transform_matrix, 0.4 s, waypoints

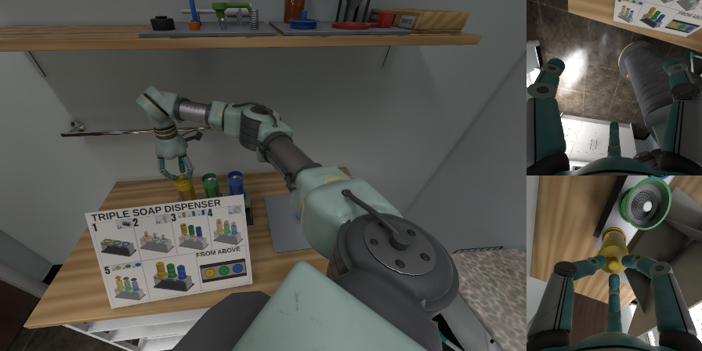R 625 -276 247, 1 0 -100, -73 68 0, 27, tips 0 -22 147, 19 10 146, -19 11 147. L 430 142 483, 0 0 -100, 0 -100 0, 142, tips 0 82 147, 71 -41 147, -71 -41 147. Base. Head -50 41. Camera 82 -65 693, 48 -57 -66, -76 -65 0
right matrix: -0.679 -0.734 0.006 0.625 -0.734 0.679 0.003 -0.276 -0.007 -0.002 -1.000 0.247; gripper: 0.027; thumb: 0.000 -0.022 0.147; index: 0.019 0.010 0.146; middle: -0.019 0.011 0.147
left matrix: 1.000 0.001 -0.002 0.430 0.001 -1.000 0.000 0.142 -0.002 0.000 -1.000 0.483; gripper: 0.142; thumb: 0.000 0.082 0.147; index: 0.071 -0.041 0.147; middle: -0.071 -0.041 0.147
base: 0.000 0.000 0.000
head: -0.867 0.721

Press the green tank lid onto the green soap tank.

right matrix: -0.679 -0.734 0.006 0.563 -0.734 0.679 0.002 -0.341 -0.006 -0.003 -1.000 0.271; gripper: 0.032; thumb: 0.000 -0.024 0.147; index: 0.021 0.012 0.146; middle: -0.021 0.012 0.147
left matrix: 1.000 0.001 -0.001 0.429 0.001 -1.000 0.000 0.142 -0.001 0.000 -1.000 0.483
head: -0.865 0.721
